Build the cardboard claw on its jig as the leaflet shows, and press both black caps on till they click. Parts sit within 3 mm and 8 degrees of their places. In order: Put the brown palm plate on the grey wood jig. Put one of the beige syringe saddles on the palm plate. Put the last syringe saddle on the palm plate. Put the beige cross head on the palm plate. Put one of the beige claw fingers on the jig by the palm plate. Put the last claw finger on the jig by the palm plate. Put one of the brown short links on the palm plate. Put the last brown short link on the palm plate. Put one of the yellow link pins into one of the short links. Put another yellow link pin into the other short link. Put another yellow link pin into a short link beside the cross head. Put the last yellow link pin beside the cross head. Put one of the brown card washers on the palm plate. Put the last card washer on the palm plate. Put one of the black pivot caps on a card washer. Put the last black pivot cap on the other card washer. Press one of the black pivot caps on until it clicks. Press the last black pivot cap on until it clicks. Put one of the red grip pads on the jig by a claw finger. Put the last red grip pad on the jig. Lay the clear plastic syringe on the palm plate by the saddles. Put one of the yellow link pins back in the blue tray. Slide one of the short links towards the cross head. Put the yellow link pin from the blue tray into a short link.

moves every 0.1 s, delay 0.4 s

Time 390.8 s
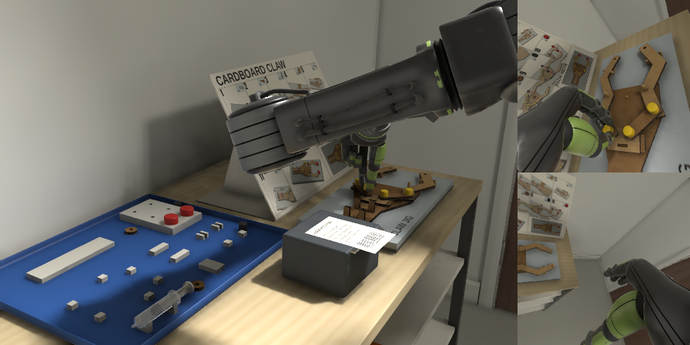C519 R634521512500600500471500596096t515488623i521606624m504606625r487607622l472604602e715492501 L554596516499600504497504400006t516463624i524443625m506441625r491460562l479460555e504549430

L504499499501500505500
Lr499499499l500499499
L501500500
L500501499
L500502499t501490497r500499499l500499499
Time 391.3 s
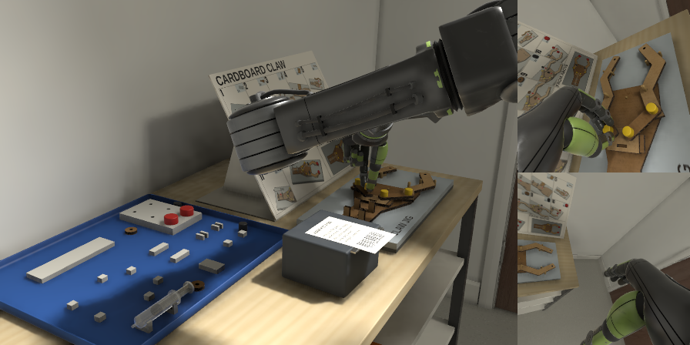C519 R634521512500600500471500596096t515488623i521606624m504606625r487607622l472604602e715492501 L555596515496600505497505400006t515463624i524443625m506441625r491459557l479460552e504549430

L500502499
L501502499
hold
hold
hold
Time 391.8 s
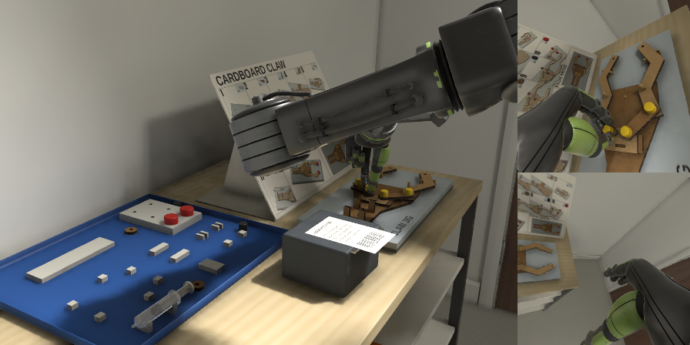C519 R634521512500600500471500596096t515488623i521606624m504606625r487607622l472604602e715492501 L555597515494600505497505400006t515463624i524443625m506441625r490458556l478458551e505550431

Lt500495499i499502499m500503499
Lt499500500i500501500m500501500
Lt500502500i500498500m500498500
Lt500504500i500496500m500496500
Lt500508500i500491500m500491500r500501502l500501501
Lt500508500m500493500r500503503l501503503
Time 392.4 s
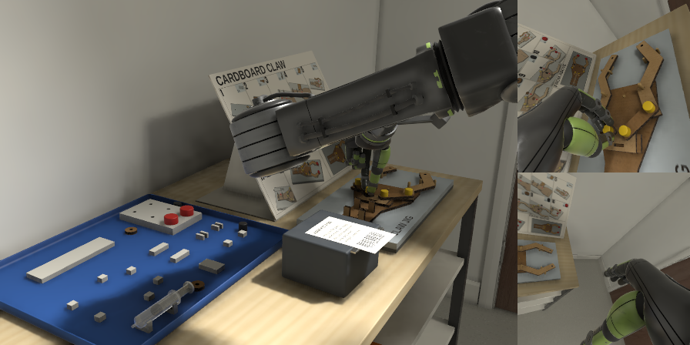C519 R634521512500600500471500596096t515488623i521606624m504606625r487607622l472604602e715492501 L555597515494600505497505400006t515463624i524443625m506441625r490458556l478458551e505550431

Lt500505500m500497500r500501506l500501504
Li500499500r500500504l500501503
L500498499r500500503l500501505
L500496499r500500502
L500492500r500500502l501501504
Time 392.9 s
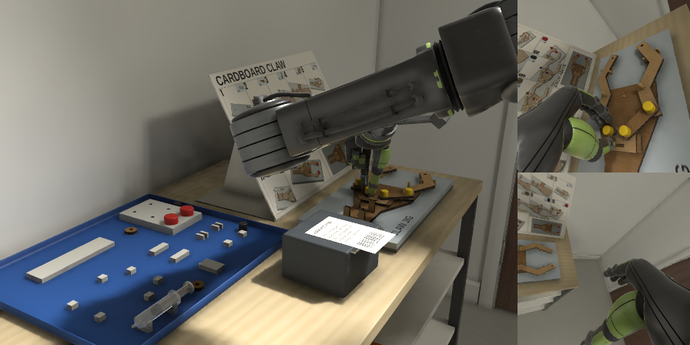C519 R634521512500600500471500596096t515488623i521606624m504606625r487607622l472604602e715492501 L555597515494600505497505400022t515471625i524435625m506433625r490459558l478459552e505550431

L501489500r500500502
L501486499r500500502
L500483499r500500502
L500486499
L501493499
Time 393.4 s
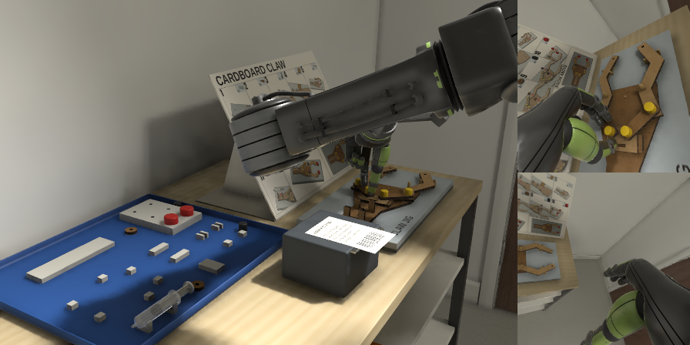C519 R634521512500600500471500596096t515488623i521606624m504606625r487607622l472604602e715492501 L555596516494600505497505400025t515473625i524434625m506433625r490460563l478461558e505550431

hold
hold
hold
L500499499t500501500i499498500m500501500
Lt500509501i499489502m499509494
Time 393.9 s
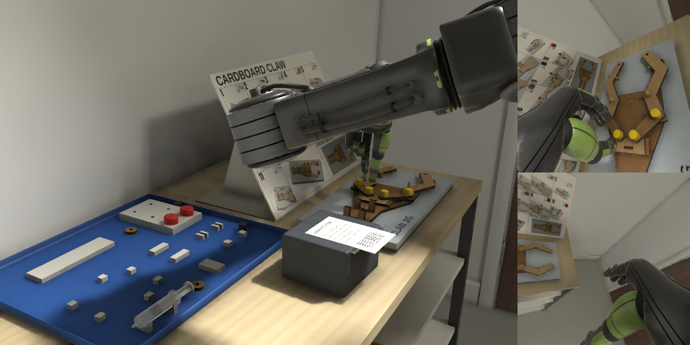C519 R634521512500600500471500596096t515488623i521606624m504606625r487607622l472604602e715492501 L555590515494600505497505400025t515473625i524434625m506433625r490460566l479461560e504547432

Lt500523502i497475502m499519477
Lt500533499i494468499m500520462
Lt500530497i493473496m500513462
Lm501503474
Li497495498m501500488
Lm500500495
hold
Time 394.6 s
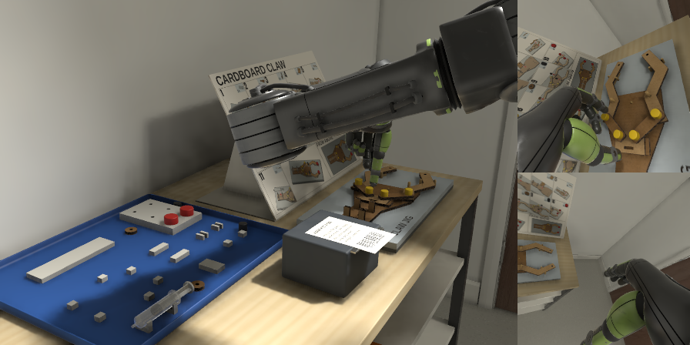C519 R634521512500600500471500596096t515488623i521606624m504606625r487607622l472604602e715492501 L555590515494600505497505400048t515494626i521409628m505453601r490460566l479461560e504547432

L496499496t500485501i499511501
L489499491t500484501i499517498
L480499485500499500500t500486499i500515496
L472500479500496500500t500491493i501515484
L466500475500493500500t501489485i502512485
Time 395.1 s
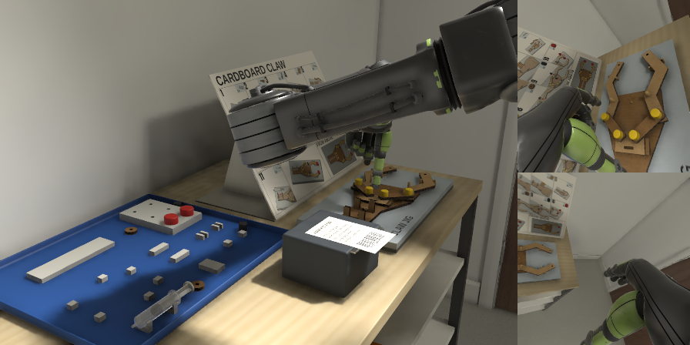C519 R634521512500600500471500596096t515488623i521606624m504606625r487607622l472604602e715492501 L555590515494600505497505400072t515512623i515395624m506456575r490460566l479461560e504547432

L462500473500491499500t501490484i501510489
L460500473499489499500t501489489i501508497
L459500473499489499500t501491495
L458500475499489499500t500498500
L457500477499489500500t500499499i501504499m500500498r500500499l500499499
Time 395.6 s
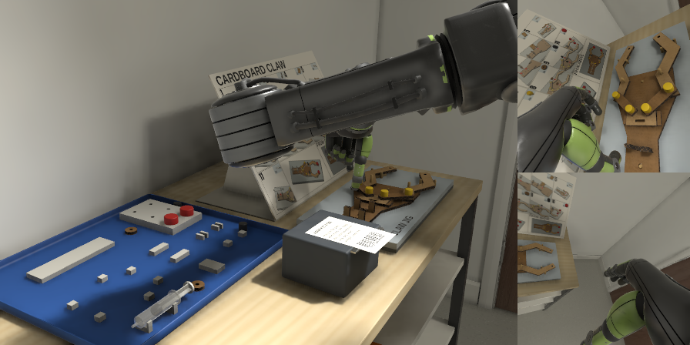C519 R634521512500600500471500596096t515488623i521606624m504606625r487607622l472604602e715492501 L542590507494600505503505400036t516490617i516422611m506457575r490460566l479461560e499542419

L456500480499488500500t500498500i500501500m500500499r500500501l500499500
L454500483499488499500r500500501
L453499487500489499500t500499500i500501500r499500500
L452499489500489500500t500499500i500499500m500500501
L452499492500488500500
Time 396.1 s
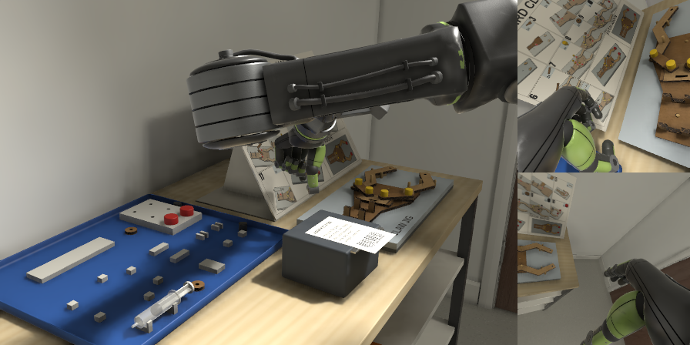C519 R634521512500600500471500596096t515488623i521606624m504606625r487607622l472604602e715492501 L519590493495600503524504403021t517480607i517430608m506457574r490460566l479461559e495530399

L451499495499488499500
L451499498499489499500r501500500
L452498500500489500500
L452499500500488500500
L451499500500488500500
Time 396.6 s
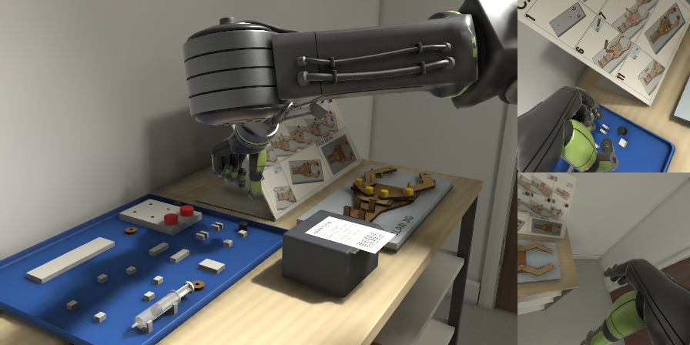C519 R634521512500600500471500596096t515488623i521606624m504606625r487607622l472604602e715492501 L492591486497600501545503411018t517477607i517430608m506457574r489460566l479460560e495523390

L451501500500489500500e498509516
L452504500500489500500e499509517
L458509500500490500500
L467518499500493501500
L480523499500496501500
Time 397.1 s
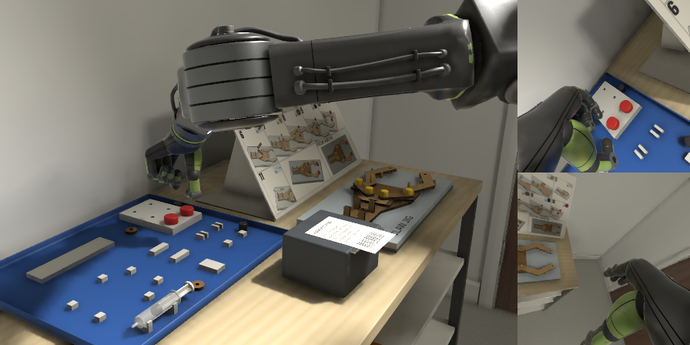C519 R634521512500600500471500596096t515488623i521606624m504606625r487607622l472604602e715492501 L464591486499600500563501423018t517477607i517430608m506457574r490460566l479460560e495526394

L493525499
L501519500
L502508499
hold
hold
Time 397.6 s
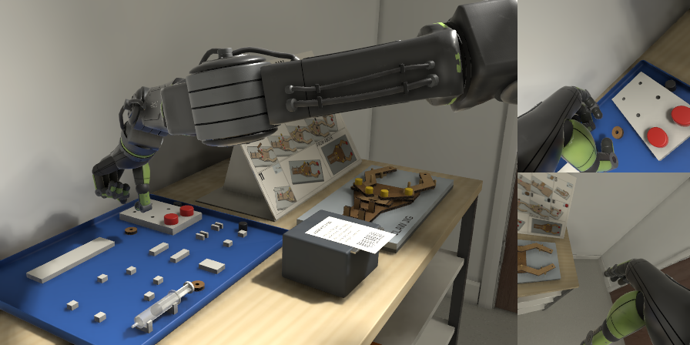C519 R634521512500600500471500596096t515488623i521606624m504606625r487607622l472604602e715492501 L444599486501600500574499433018t517477607i517430608m506457574r490460566l479460560e495532404

hold
hold
hold
L502498500
hold
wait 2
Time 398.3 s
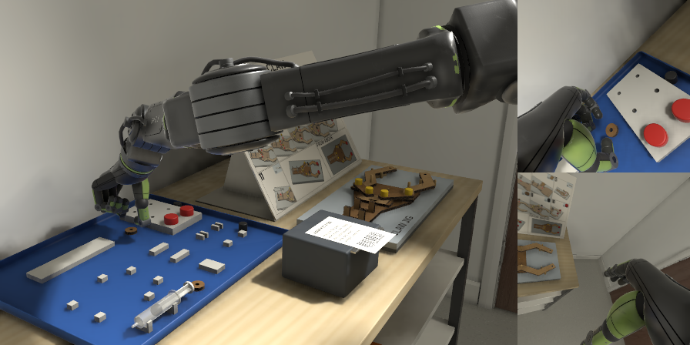C519 R634521512500600500471500596096t515488623i521606624m504606625r487607622l472604602e715492501 L443604487500600500575500433018t517477607i517430608m506457574r490460566l479460560e495534405

L501504500500499500500
L501510500
L501511500500499500500
L501508499
L501505499
L501502499
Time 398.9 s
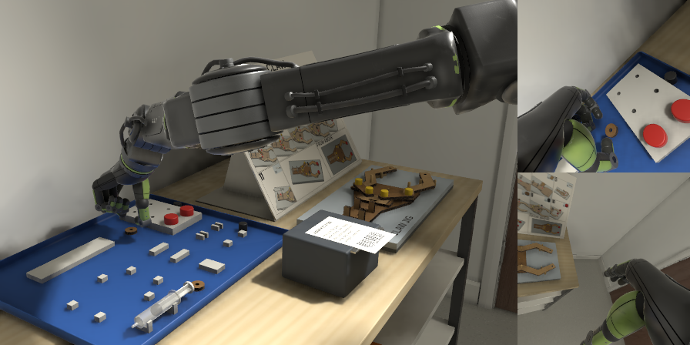C519 R634521512500600500471500596096t515488623i521606624m504606625r487607622l472604602e715492501 L443605487500600500575500434018t517477607i517430608m506457574r490460566l479460560e495535405

L501500500
hold
hold
Lt501495500i501505500
hold
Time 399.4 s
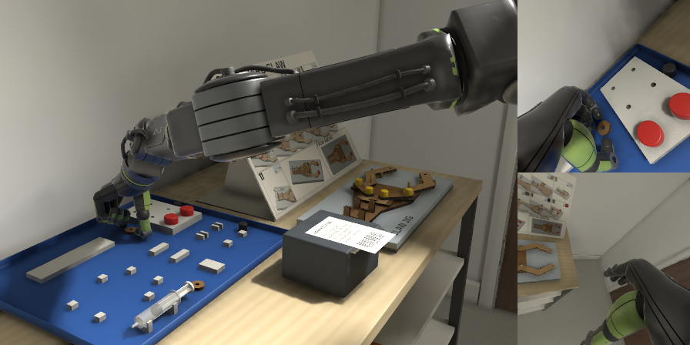C519 R634521512500600500471500596096t515488623i521606624m504606625r487607622l472604602e715492501 L443610487500600500576500434018t517477607i517430608m506457574r490460566l479460560e496537407

Li500505500
Lt500498500i500505500
Li500505500
Lt500498500i501505500
Lt500499500i500501500
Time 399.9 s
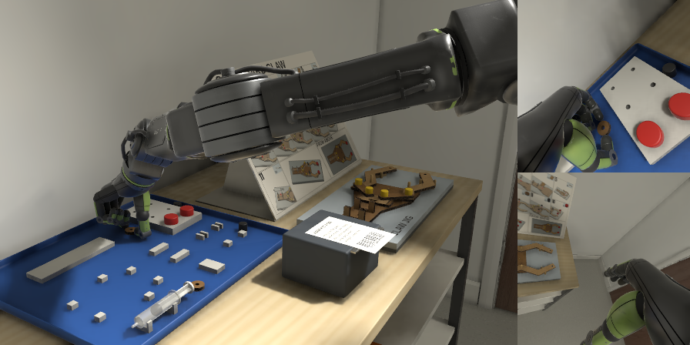C519 R634521512500600500471500596096t515488623i521606624m504606625r487607622l472604602e715492501 L443610487500600500576500434012t517473607i518434608m506457574r490460566l479460560e496537407

Lt500499499i500502499m500500499l500500499
Lt500497498i500503498m500500497r500500497l500500497
L501497499
L501495499t501496499i501505498m500500497r500500497
L501491499m500500497r500500497l501499498
L501489499m500500497l501499498
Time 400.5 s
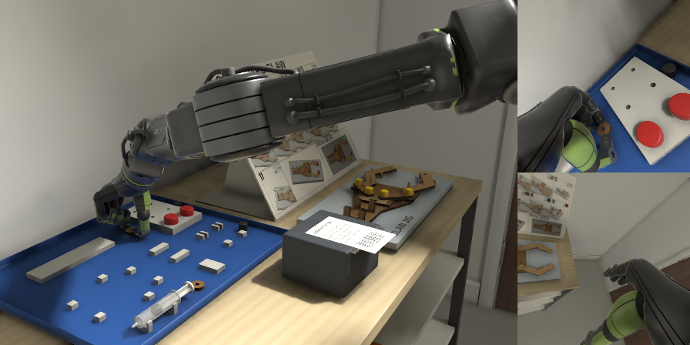C519 R634521512500600500471500596096t515488623i521606624m504606625r487607622l472604602e715492501 L443610487500600500576500434009t517471607i518438608m506457574r490460566l479460559e496537407

L501489500t500497498m500500497r500500497l500499498
L502491500
L501494500m500500497r499499498l500500498
hold
L501498499
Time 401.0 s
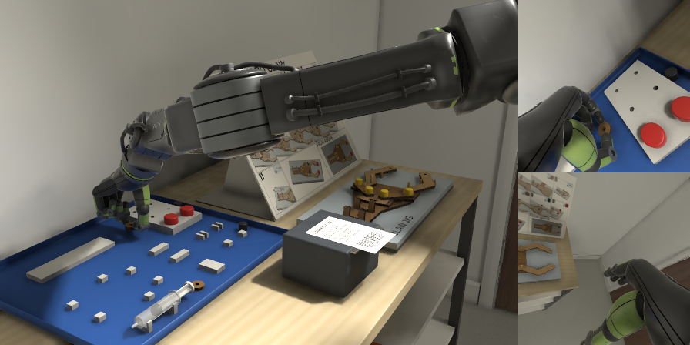C519 R634521512500600500471500596096t515488623i521606624m504606625r487607622l472604602e715492501 L443607487500600500576500435008t518470607i518438608m506457569r491460561l479459555e495536406

Lm500499499r500499499l500500499
L501496499
L502487499
L505477500
L519475500501502500500
L535480499500504500500
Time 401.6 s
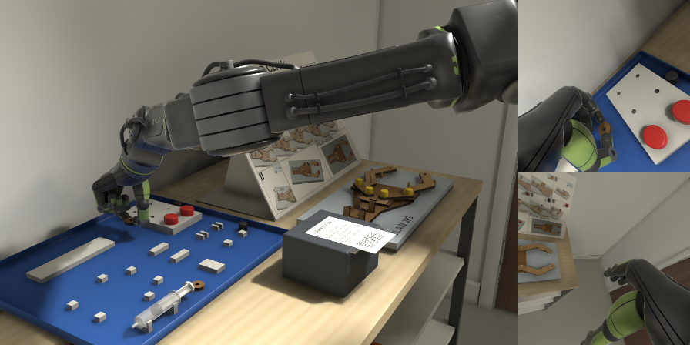C519 R634521512500600500471500596096t515488623i521606624m504606625r487607622l472604602e715492501 L443605487500600500576500434008t518470607i518438608m506456565r490459558l478459553e495535405

L546487498500505500500
L552493499500506499500
L554497499499506499500
L554498500500506499500
L553499499500506499500
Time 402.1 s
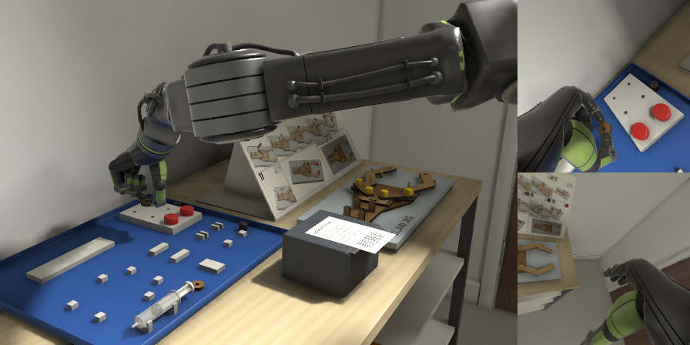C519 R634521512500600500471500596096t515488623i521606624m504606625r487607622l472604602e715492501 L453595487500600500573500432008t518470607i518438608m506456565r490458558l478459552e494530400

L553499499499506499500
L553499501499506499500
L554499504500506499500
L553499507500507499500e499508512
L552499510500507500500
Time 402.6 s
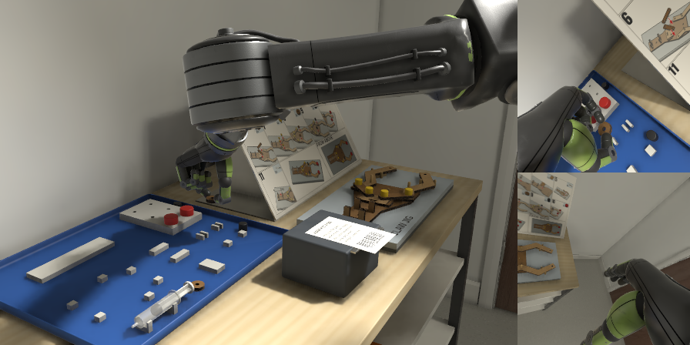C519 R634521512500600500471500596096t515488623i521606624m504606625r487607622l472604602e715492501 L482594486500600500565500424008t518470607i518438608m506456565r490458558l478459552e495526393

L551498513500506500500
L550499516500506499500
L549498519500506500500
L548499521499506500500
L546499524500506500500
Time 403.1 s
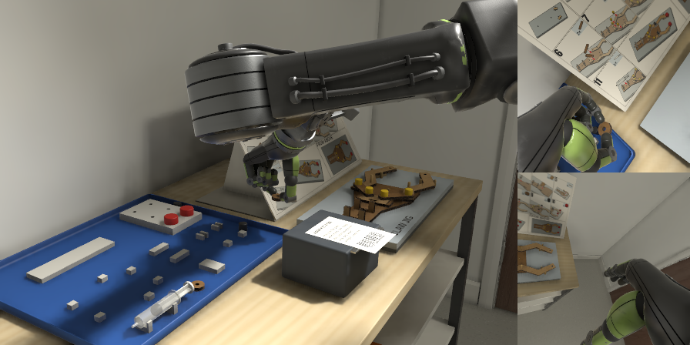C519 R634521512500600500471500596096t515488623i521606624m504606625r487607622l472604602e715492501 L511594490500600500555500417008t518470607i518438608m506456565r490458558l478459552e495530398

L545499526500506500500e514521543
L545499526500506500500e517518544
L545499526500506500500e520517543
L545499526500506499500e523515542
L545499525500506499500e526512540
